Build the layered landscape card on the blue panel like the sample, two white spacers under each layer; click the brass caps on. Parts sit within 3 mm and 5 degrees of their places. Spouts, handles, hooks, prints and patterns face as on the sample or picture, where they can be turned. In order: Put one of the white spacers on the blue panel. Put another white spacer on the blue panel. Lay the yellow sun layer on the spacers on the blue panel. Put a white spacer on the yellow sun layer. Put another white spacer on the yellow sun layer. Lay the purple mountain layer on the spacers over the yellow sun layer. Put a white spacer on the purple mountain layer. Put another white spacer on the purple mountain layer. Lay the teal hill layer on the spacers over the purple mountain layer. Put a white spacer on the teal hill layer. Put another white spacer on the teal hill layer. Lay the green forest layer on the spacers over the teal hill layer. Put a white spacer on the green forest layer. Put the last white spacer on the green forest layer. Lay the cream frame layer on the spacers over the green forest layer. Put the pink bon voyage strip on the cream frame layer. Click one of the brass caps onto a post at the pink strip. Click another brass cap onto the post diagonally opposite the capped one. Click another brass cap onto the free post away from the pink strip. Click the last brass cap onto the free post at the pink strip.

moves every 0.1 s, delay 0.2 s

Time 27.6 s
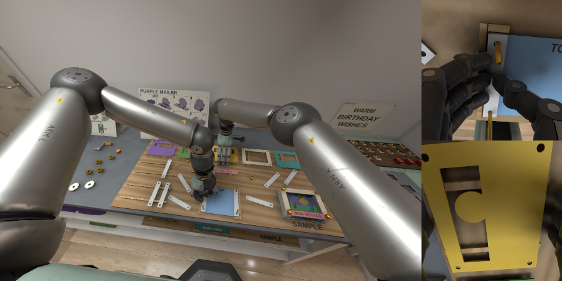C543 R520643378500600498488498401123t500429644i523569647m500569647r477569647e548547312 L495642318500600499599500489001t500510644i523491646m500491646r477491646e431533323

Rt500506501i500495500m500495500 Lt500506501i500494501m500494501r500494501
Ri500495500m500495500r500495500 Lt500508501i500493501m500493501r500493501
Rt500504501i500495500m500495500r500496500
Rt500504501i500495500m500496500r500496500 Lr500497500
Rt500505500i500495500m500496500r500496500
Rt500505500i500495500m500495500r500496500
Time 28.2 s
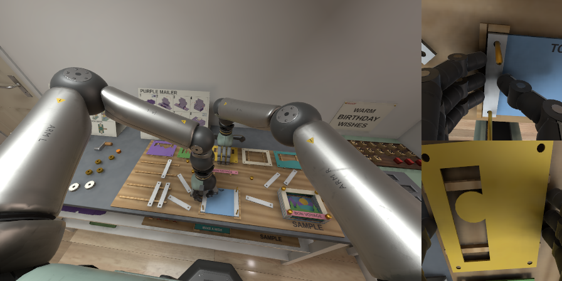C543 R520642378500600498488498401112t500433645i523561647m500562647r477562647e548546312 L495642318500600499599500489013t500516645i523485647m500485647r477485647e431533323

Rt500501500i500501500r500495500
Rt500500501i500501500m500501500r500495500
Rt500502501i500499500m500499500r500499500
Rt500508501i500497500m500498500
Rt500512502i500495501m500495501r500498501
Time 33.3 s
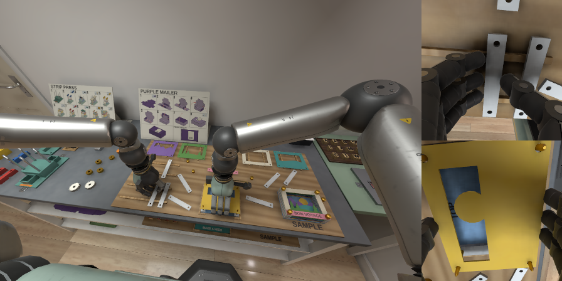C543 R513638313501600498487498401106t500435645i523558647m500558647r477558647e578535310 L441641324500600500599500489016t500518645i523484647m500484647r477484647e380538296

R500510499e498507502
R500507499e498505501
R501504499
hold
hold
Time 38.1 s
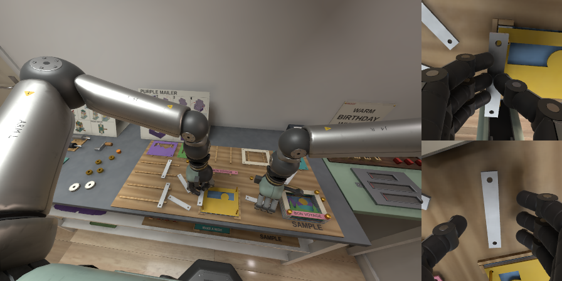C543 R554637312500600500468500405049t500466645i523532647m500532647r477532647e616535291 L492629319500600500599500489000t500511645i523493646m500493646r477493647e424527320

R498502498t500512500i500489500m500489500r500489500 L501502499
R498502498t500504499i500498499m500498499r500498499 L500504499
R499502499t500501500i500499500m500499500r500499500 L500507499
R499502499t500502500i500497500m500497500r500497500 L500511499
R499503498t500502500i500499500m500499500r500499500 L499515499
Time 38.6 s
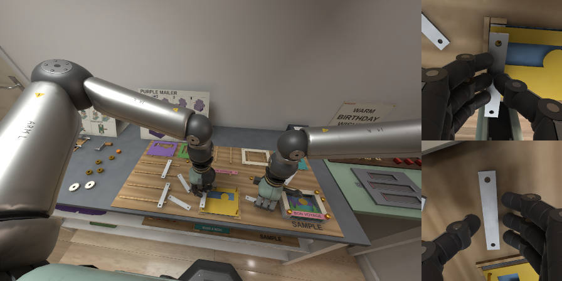C543 R554639311500600500468500405023t500479645i523519646m500520646r477519646e615536292 L494632319500600500599500488000t500511645i523493646m500493646r477493647e427529322

R499503498t500505498i500498499m500498499r500498499 L499516499
R499503499t500502500i500498500m500498500r500498500 L500515499
R500503499t500502500i500499500m500499500r500499500 L500510499e504503501
R500504499t500504499i500498500m500498500r500498500 L499504500e502500500
Rt500499500i500501500m500501500r500501500 L499500499
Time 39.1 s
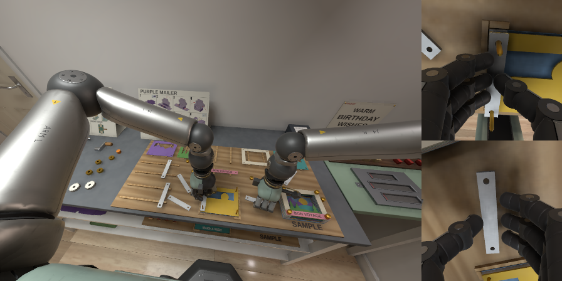C543 R553641311500600500468500405017t500482644i523517646m500517646r477516646e615537292 L494640318500600500599500488000t500511645i523493646m500493646r477493647e429534323

R499501499t500502500i500499500m500499500r500499500
Rt500499501
Rt500501500
Rt500499500
Rt500499500
Rt500501500i500499500m500499500 Lm500504499r500503499
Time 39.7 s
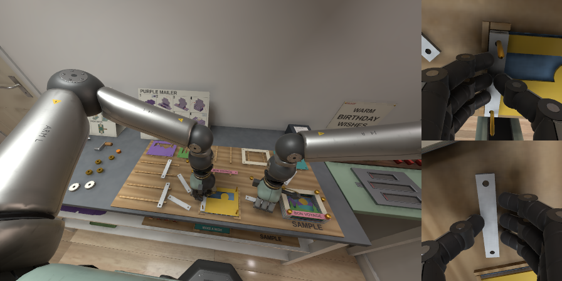C543 R553642311500600500468500405015t500483644i523516646m500516646r477515646e615537292 L494640319500600500599500488000t500511645i523493646m500493646r477493647e429534323

R500500500t500504500i500496500m500496500r500496500 Lt500504500i500492501m500492501r500492501
Lt500526502i500471502m500475502r500471502
Ri500496500m500496500r500496500 Lt500541501i500464502m500459501r500464502
R499500499t500504500i500496500m500496500r500496500 L500498499t500538500i500464499m500467500r500464499
Ri500496500m500496500r500496500 L499490500500498500500i500477498m500476498r500476498
Rt500504500i500496500m500496500r500496500 L498480501500494500500m500488498r500487498
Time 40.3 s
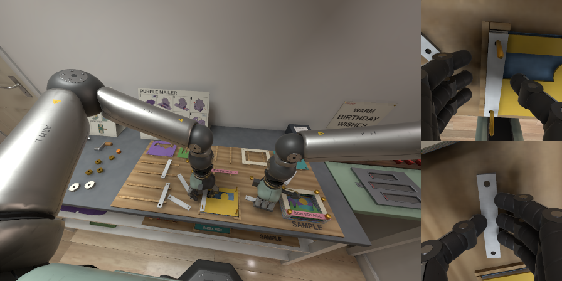C543 R554642311500600500468500405007t500487644i523511646m500511646r477511646e615538292 L494640319500600500599500488064t500541647i523460649m500460648r477461649e429534323

Rt500504500i500495500m500495500r500496500 L492473507500489500500
R500499499i500495500r500496500 L485471514500484500500t500503499
R499494499500498500500t500501500i500500499m500500499r500500499 L478477524500480500500
R498489499500494500500t500504498i500499499m500499499r500499499 L471485532500478501500i500499500
R497487500500486500500t500507496i500497498m500498498r500498498 L467494535499477501500
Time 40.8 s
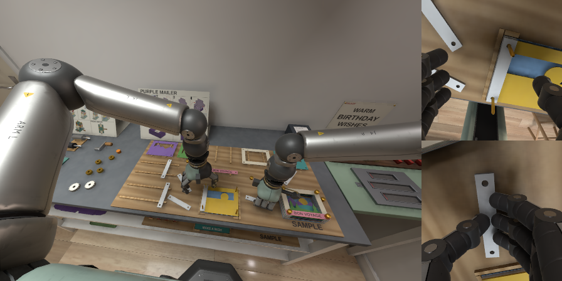C543 R553641311500600500469500405000t500489645i523507647m500507647r477507647e615537292 L488627326500600500599500512088t500553645i523448647m500448647r477448647e420527319

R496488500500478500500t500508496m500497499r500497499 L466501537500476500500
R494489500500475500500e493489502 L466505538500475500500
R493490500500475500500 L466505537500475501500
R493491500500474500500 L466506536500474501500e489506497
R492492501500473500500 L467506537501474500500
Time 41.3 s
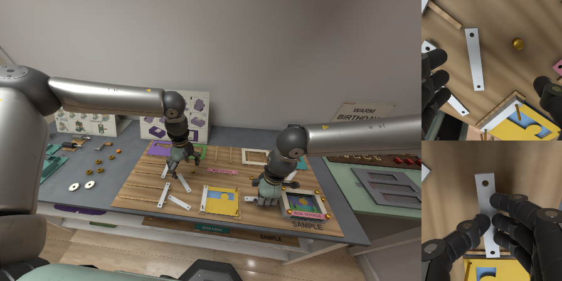C543 R551635312500600500507500400001t500489645i523508646m500508646r477508646e614532292 L470628346499600499583501555088t500554645i523448647m500448647r477448647e408531315

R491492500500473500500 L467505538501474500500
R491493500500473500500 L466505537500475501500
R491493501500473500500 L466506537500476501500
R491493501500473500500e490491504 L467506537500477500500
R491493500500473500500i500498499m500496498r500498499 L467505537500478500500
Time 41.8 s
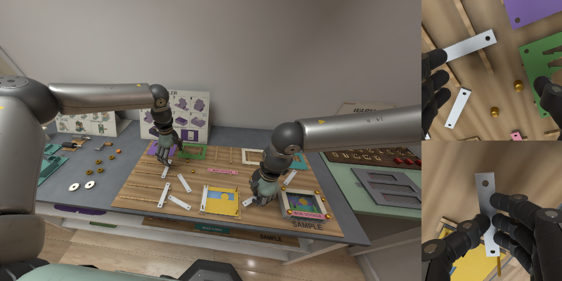C543 R547631312500600500556500417000t500493643i523505645m500507646r477506645e610528294 L451632367499600498547502588088t500554645i523448647m500448647r477448647e405535315

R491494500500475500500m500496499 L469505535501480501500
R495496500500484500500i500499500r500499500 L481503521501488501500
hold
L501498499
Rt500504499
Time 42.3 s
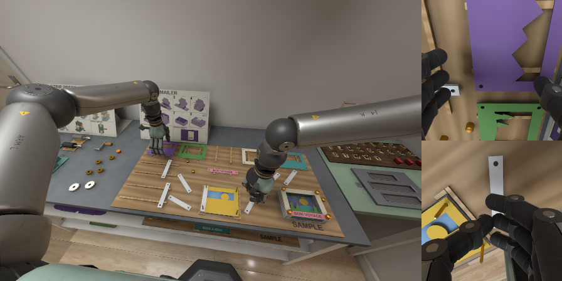C543 R543629313500600500581500442000t500493643i523503645m500507646r477504645e606525295 L438634381500600498521502598088t500554645i523448647m500448647r477448647e409539317

Rt500499501i500502501m500498500r500502501
L500499499m500499500
Rt500498500i500504501m500500499r500503501 L499499500t500504500i500496500m500496500r500496500
R502501499t500495501i500507501m500504500r500506501 L497499502500499500500t500508500i500492500m500492500r500492500
R506508500t500492501i500510501m500508500r500509501 L492502508500496500500t500511500i500490500m500490500r500490500
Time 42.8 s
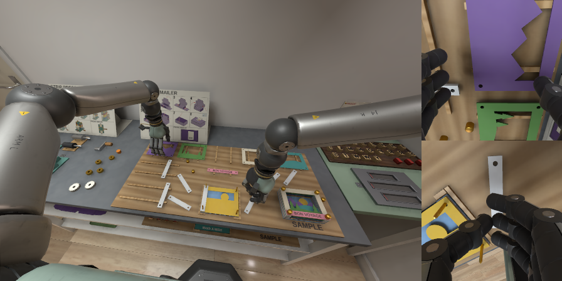C543 R543629313500600500581500441000t500492644i523505646m500507647r477506646e606525295 L438634381499600498521502598090t500554645i523447647m500447647r477447647e409539318

R511517501500501500500t500492501i500509500m500508500r500509500 L486506516500492500500t500512500i500489500m500489500r500489500
R510519501i500506500r500506500 L487508515500492500500t500511500i500490500m500490500r500490500
R506514500501501500500 L493508509
R503507499 L496505503
Rt500499500 Lt500501500
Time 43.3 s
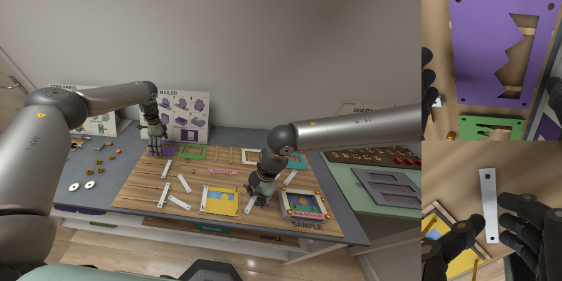C543 R547637313500600500580500440015t500483645i523516646m500516646r477515646e608530295 L432638388500600498511502599120t500569645i523431647m500431647r477431647e414543320

hold
hold
hold
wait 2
L501499498
hold
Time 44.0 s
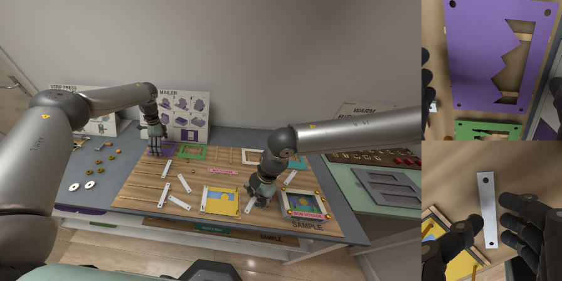C543 R547637313500600500580500440016t500483645i523516646m500516647r477516646e609531295 L432638388500600498512502599122t500571645i523431647m500431647r477431647e414543320

L501499498
hold
hold
R499507499
R497513499499501499500
R498510499
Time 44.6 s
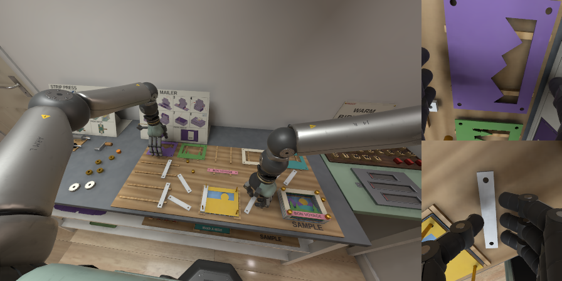C543 R547638313500600501580500440016t500483645i523516646m500516647r477516646e608532296 L432638388500600498512502599122t500571645i523431647m500431647r477431647e414543320

R499505499500500500500
R500503499
hold
hold
hold
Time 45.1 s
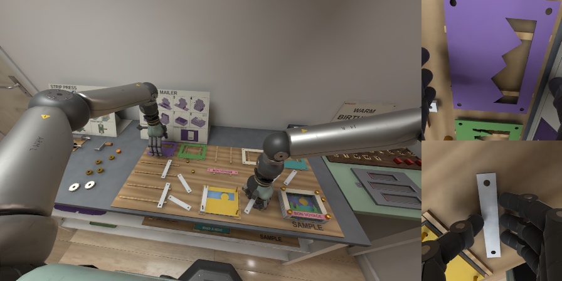C543 R546642313501600500580499440016t500483645i523516646m500516647r477516646e607534297 L432638388500600498512502599122t500571645i523431647m500431647r477431647e414543320

R501500500t500504500i500497500m500497500r500497500
R502501501t500505500i500495500m500495500r500495500
Rt500505500
Rt500505500i500495500m500495500r500495500
Rt500499500i500495500m500495500r500499500
Rt500502499i500499500m500499500
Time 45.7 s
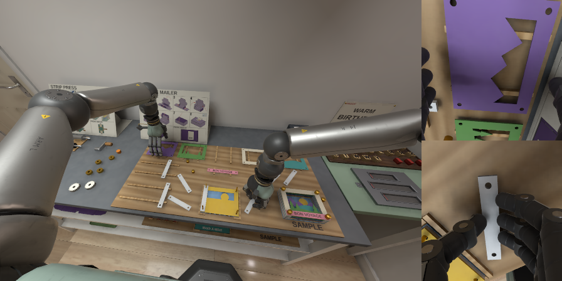C543 R547642314501600500580499440008t500487645i523512647m500512647r477512647e607534297 L432638388500600498512502599122t500571645i523431647m500431647r477431647e414543320

Rt500507498i500498499m500497499r500497499
Rt500508498i500498499r500496499
Rt500507498i500497499m500497499
Rt500506498i500497499m500496499r500496499
R500499499t500507497
R498493499500497500500
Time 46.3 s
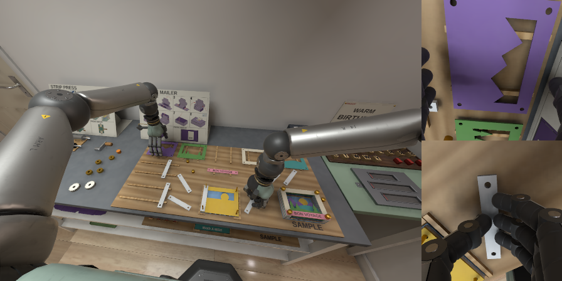C543 R547642314501600500580499440001t500491644i523509646m500509646r477509646e607534297 L432638388500600498512502599122t500571645i523431647m500431647r477431647e414543320

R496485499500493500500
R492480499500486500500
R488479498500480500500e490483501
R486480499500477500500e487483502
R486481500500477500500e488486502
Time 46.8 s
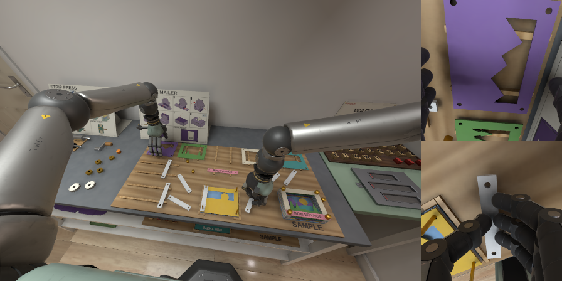C543 R543635314500600500590499457000t500491644i523509646m500509647r477509647e605528297 L432638388500600498512502599122t500571645i523431647m500431647r477431647e414543320

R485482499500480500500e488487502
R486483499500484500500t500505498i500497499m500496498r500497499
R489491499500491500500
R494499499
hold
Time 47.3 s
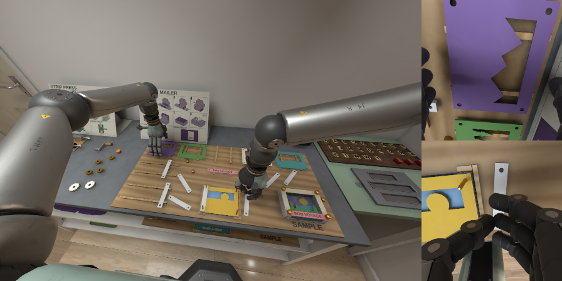C543 R536626314501600500599499488000t500495643i523506645m500509646r477505645e599522298 L432638388500600498512502599122t500571645i523431647m500431647r477431647e414543320

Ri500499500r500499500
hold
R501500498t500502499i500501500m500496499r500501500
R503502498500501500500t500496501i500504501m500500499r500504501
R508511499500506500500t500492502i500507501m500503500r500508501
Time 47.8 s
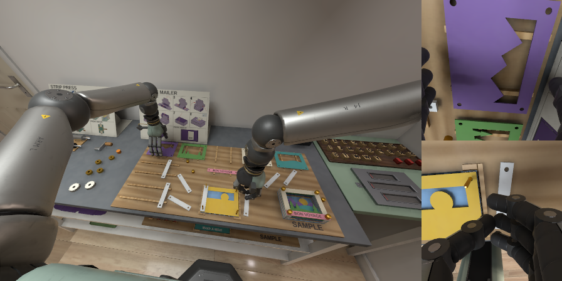C543 R535627314501600500599499488000t500495643i523505645m500509646r477504645e598522298 L432638388500600498512502599122t500571645i523431647m500431647r477431647e414543320

R515522499500511500500t500491502i500507501m500504500
R515523498500510501500i500505501r500505501
R509517498
R504509498
hold
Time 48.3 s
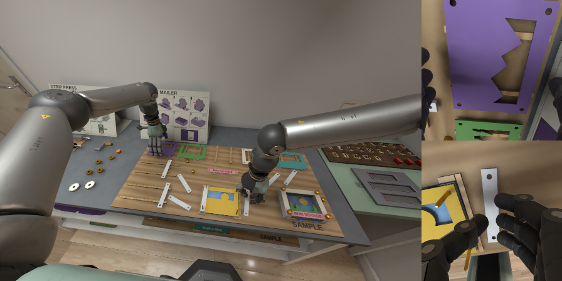C543 R541636313500600499597500476009t500486645i523512646m500513646r477512647e602529298 L432638388500600498512502599122t500571645i523431647m500431647r477431647e414543320

R500500499
hold
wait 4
R501499498
hold
hold
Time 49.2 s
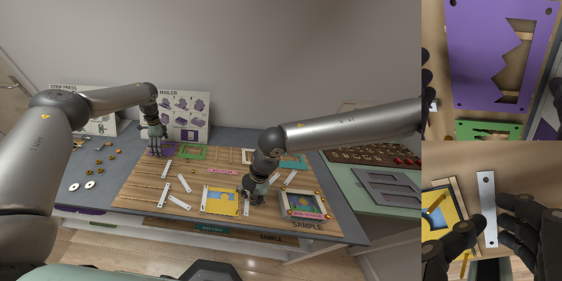C543 R541637314500600500597500476010t500486645i523513646m500513646r477512647e603529298 L432638388500600498512502599122t500571645i523431647m500431647r477431647e414543320

R497506497
R495512495501501499500
R497511496
R499506498
R500503499
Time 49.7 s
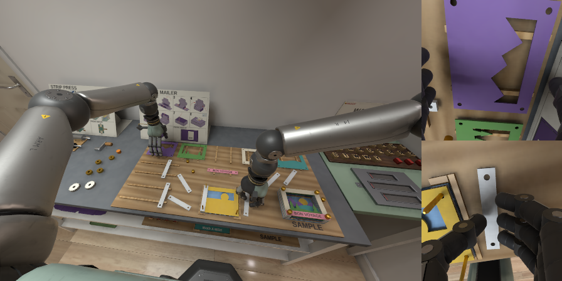C543 R540640312501600500597499475010t500486645i523513646m500513646r477512647e601532300 L432638388500600498512502599122t500571645i523431647m500431647r477431647e414543320

hold
R501500499
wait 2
R500500499t500502500i500499500m500499500r500498500
Rt500505500i500495500m500495500r500495500
Rt500505500r500495500
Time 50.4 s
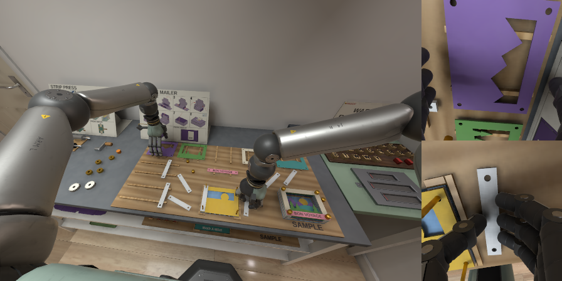C543 R540642312501600500597499475010t500486645i523513646m500513646r477512647e601533301 L432638388500600498512502599122t500571645i523431647m500431647r477431647e414543320

Rt500505500i500495500m500495500r500494500
Rt500505500i500495500m500495500r500495500
Rt500501500i500499500m500499500r500499500
Rt500504498i500498499m500499499r500498499
Rt500508496i500497498m500497498r500497498
Rt500509496i500496498r500496498
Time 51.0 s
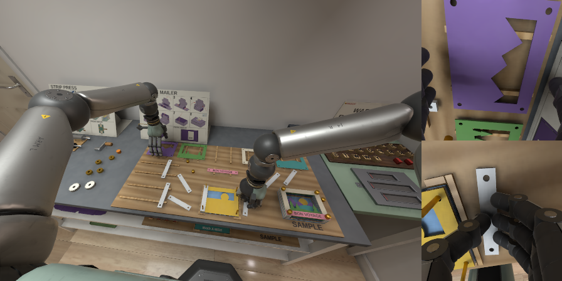C543 R540642312501600500597499475000t500490645i523508647m500508647r477507647e601533301 L432638388500600498512502599122t500571645i523431647m500431647r477431647e414543320

hold
Rm500496498
hold
R501498499
R501497499
R500495499
R500494499
R500494499
R500494499
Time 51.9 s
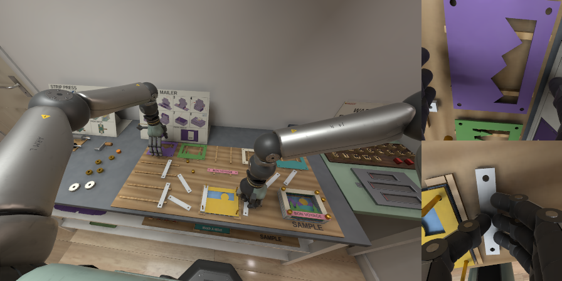C543 R540641312501600500597499475000t500490645i523508647m500508646r477508647e601532300 L432638388500600498512502599122t500571645i523431647m500431647r477431647e414543320

R501495499
R501497499
hold
hold
R498489500500498500500
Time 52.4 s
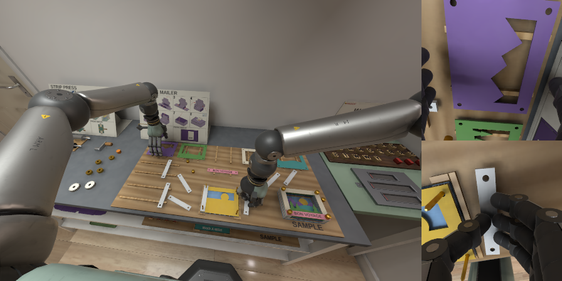C543 R540639312501600500597499475000t500490645i523508647m500508646r477508647e601530300 L432638388500600498512502599122t500571645i523431647m500431647r477431647e414543320

R496478500500495501500e498484495
R491471502500492501500
R488470503500490500500
R490483502500493500500
R494498501
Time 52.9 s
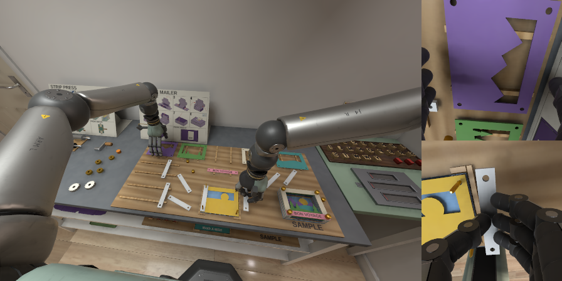C543 R536627314500600501599500486000t500490645i523508647m500508646r477508647e599522298 L432638388500600498512502599122t500571645i523431647m500431647r477431647e414543320

hold
hold
R501499498500500500500
hold
R500500499
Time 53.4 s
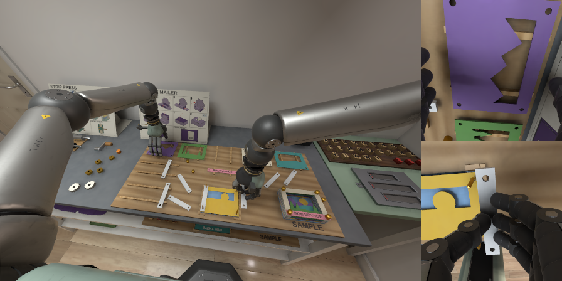C543 R535627314500600500599500488000t500490645i523508647m500508646r477508647e598522298 L432638388500600498512502599122t500571645i523431647m500431647r477431647e414543320

hold
R497500498 L500502499
R492501496 L499508499
R488502494 L498511499
R488503494 L499510499
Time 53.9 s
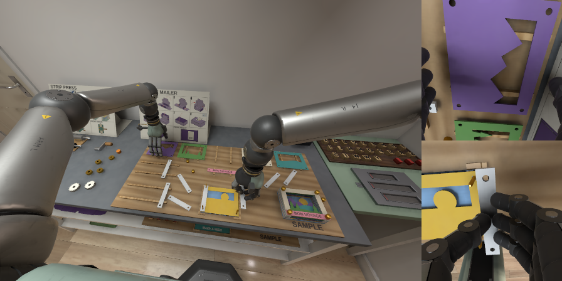C543 R533627313500600500599500488000t500490645i523508647m500508646r477508647e596522299 L432640388500600498512502599122t500571645i523431647m500431647r477431647e414544320

R492503495 L500508499
R496502497 L501506499
R499503498 L501504498
R501506499 L501502498
R501509499
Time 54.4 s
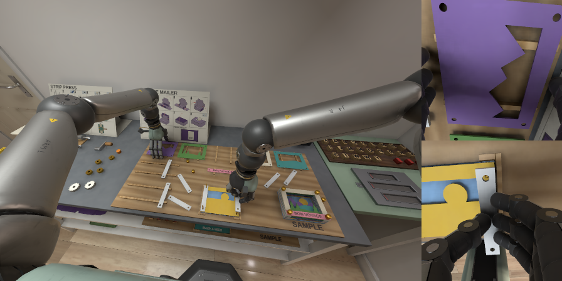C543 R529629312500600500599500488000t500490645i523508647m500508646r477508647e593523301 L432644388500600498512502599122t500571645i523431647m500431647r477431647e415547321

R501513499 L500500498
R500516499
R500516499
R500513498
R501507499
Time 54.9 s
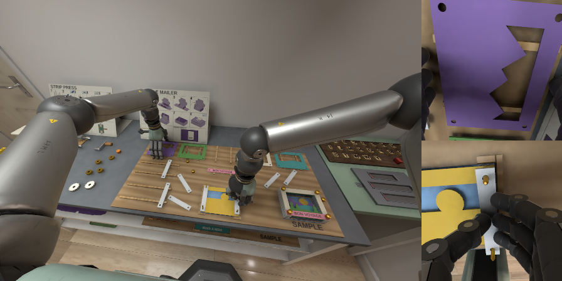C543 R529636312500600500599500488000t500490645i523508647m500508646r477508647e592528303 L432645388500600498512502599123t500571645i523431647m500431647r477431647e414547321

R501502499
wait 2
Rt500507496i500497498m500497498r500497498 Lt500496500i500503500m500503500r500502500
Rt500501498i500501499m500502499r500501499 Lt500494500i500504500m500505500r500504500
Rt500495499i500506499m500506500r500506499 Li500504500
Rt500492500i500507500m500507501r500508500 Li500504500m500504500r500503500
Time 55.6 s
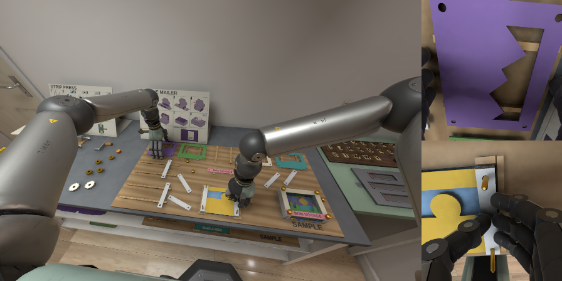C543 R529639312500600500599500488001t500490645i523508646m500509646r477508647e592530304 L432645388500600498512502599118t500569645i523433647m500434647r477433647e414547321

Ri500507501m500506501 Lt500496501i500504500m500504500r500503500
Ri500504501 Lt500496501i500504500m500504500r500503500
Li500504500m500504500r500503500
Lt500495500i500504500m500504500r500503499
Li500505500m500505500r500503499
Lt500500501i500505500m500499500r500503499
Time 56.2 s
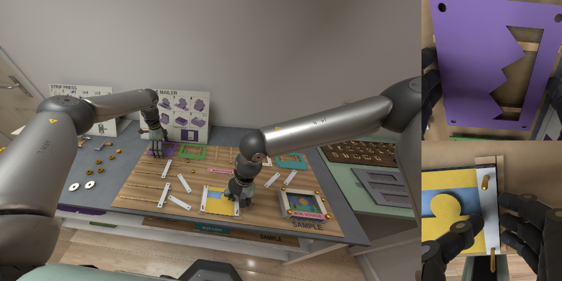C543 R529639312500600500599500488016t500483645i523516647m500516647r477516647e592530304 L432645388500600498512502599109t500566645i523438647m500440647r477439647e414547321

Lt500500501i500505500r500501500
Li500506500
Lt500494501i500501501m500503501r500502501
Lt500490502i500502501m500505501r500504501
Lt500489502
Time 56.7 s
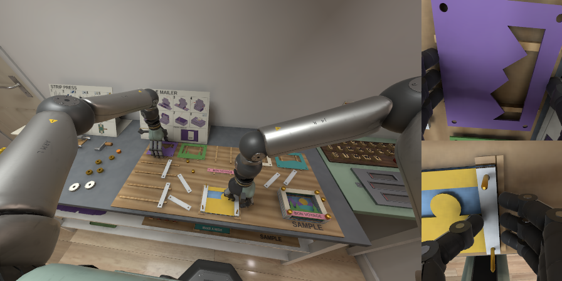C543 R529639312500600500599500488016t500482645i523516647m500516647r477516647e592530304 L431645388500600498512502599110t500567645i523442646m500439647r477441646e414547321

Lt500491501i500504500m500504500r500504500
hold
Lr500505500
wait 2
R503491500t500503500i500497500m500497500r500497500 L503491496
R508484502500501500500t500503499i500498499m500498499r500498499 L507483492
R520481508500504500500t500501500i500499500m500499500r500499500e518487488 L517479482
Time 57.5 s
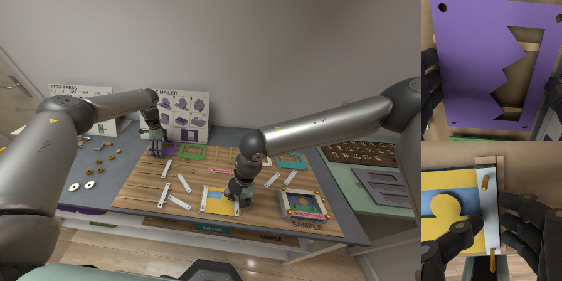C543 R529638312500600500599500488016t500482645i523516647m500516647r477516647e592529304 L432645388500600498512502599106t500565644i523441646m500441647r477441646e414546321

R534483514500508500500t500501500i500499500m500499500e527489483 L527481472
R543488517500512500500t500504499i500498500m500498500r500498500e533495480 L534486466e490486494
R547493519500515500500t500500501i500499500m500499500r500501500e533500480 L537490463e495486495
R548494520500518500500t500503499i500498499m500498499r500498499e530501480 L537492462e498490497
R548494520500520499500t500499500i500500501m500501500r500499500 L537493462e501493499
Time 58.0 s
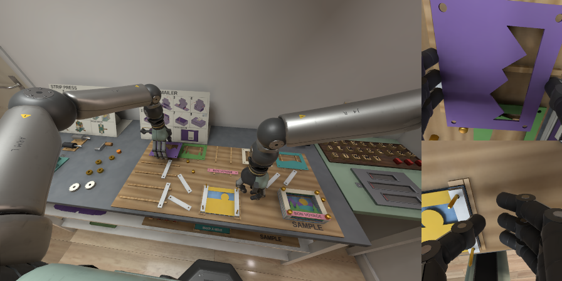C543 R545631319500600500597500474010t500486644i523513646m500513646r477514646e607525294 L445636376500600499512501599106t500565644i523441646m500441647r477441646e407539317

R546493519500520499500i500500501 L536493462e508489501
R545493519500519500500t500499501m500501501 L535493462499500500500e511488502
R546494519501518500500 L536493462
R546495519501516499500i500500499 L536492463
R545496519500513499500 L536493463
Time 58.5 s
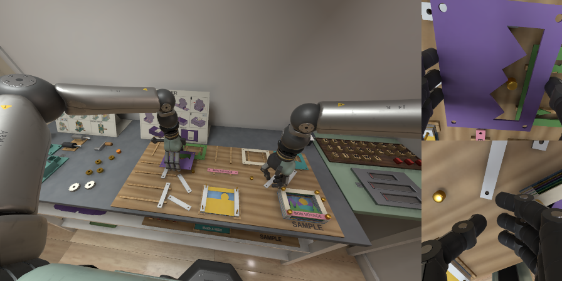C543 R570627330499600500581500441011t500485645i523513647m500514647r477513646e621526284 L465632355500600498511502599106t500565644i523441646m500441647r477441646e409533316

R544498518500509499500 L536493463e524486505
R538504515500505499500 L535493463e528484505
R531509512 L535493462500500501500
R522515509 L535494462
R514518507 L534495464
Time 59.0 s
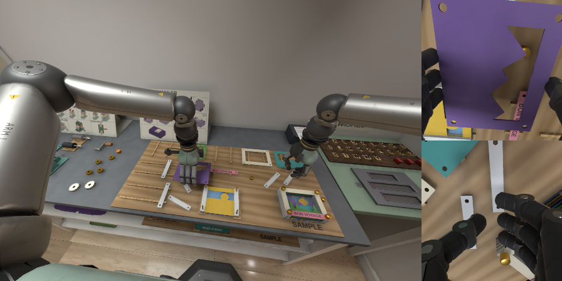C543 R593628341500600500569500427011t500485645i523513646m500513647r477513646e624529280 L485629335500600499511501599106t500565644i523441646m500441647r477441646e421528319

R507518503 L530499469
R502516500e501515504 L524503475
R500509499e502513502 L514508484
L506512491
L501508496
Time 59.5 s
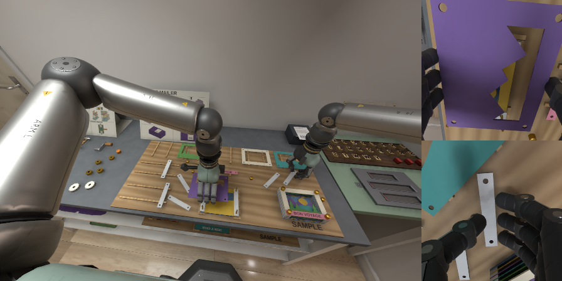C543 R599637343500600500569500427011t500485645i523513646m500513647r477513646e625536282 L502629319499600499511501599106t500565644i523441646m500441647r477441646e434529322

hold
hold
hold
hold
L499500500
R498499499
